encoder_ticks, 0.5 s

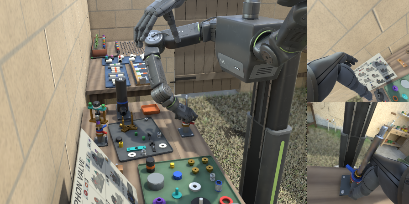R joints 83 21 -123 100 122 -65 -76, 288 -72 914, -20 -34 -92, -83 55 -2, 26, tips 13 13 91, 13 66 91, 5 37 61, -9 35 53, -18 34 46. L joints 152 53 -130 85 108 -73 24, 542 341 1383, 0 0 -100, -100 0 0, 81, tips 13 10 103, 18 -89 104, 3 -90 105, -11 -90 102, -24 -88 86. Torso joints 831. Base. Camera 745 993 1522, -25 -88 -40, -96 28 -3
2993,2283,652,3188,3437,1308,1179,26,13,13,91,13,66,91,5,37,61,-9,35,53,-18,34,46,3783,2648,565,3014,3272,1222,2321,81,13,10,103,18,-89,104,3,-90,105,-11,-90,102,-24,-88,86,831,0,0,2048

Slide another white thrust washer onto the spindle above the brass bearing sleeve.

2995,2240,710,3067,3493,1212,1130,27,13,12,91,13,66,91,5,37,61,-9,34,55,-18,34,48,3782,2648,565,3013,3272,1222,2321,81,13,10,103,18,-89,104,3,-90,105,-11,-90,102,-24,-88,86,831,0,0,2048
